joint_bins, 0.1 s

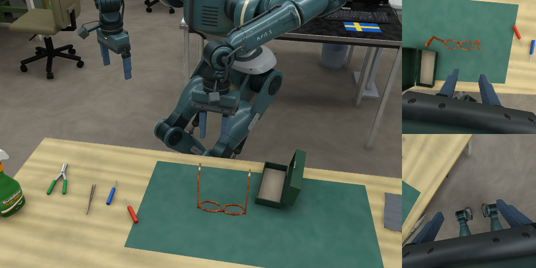R joints 97 12 -86 83 -84 96 -108, 468 3 218, 0 0 -100, 0 -100 0, 110. L joints -29 123 16 102 107 -63 54, 455 423 189, 15 10 -98, 49 -87 -2, 42. Torso joints 252. Camera 1025 996 805, -54 -59 -60, -74 67 1

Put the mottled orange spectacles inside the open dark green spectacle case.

128 128 128 128 128 128 128 255 115 136 132 117 129 134 137 89 128
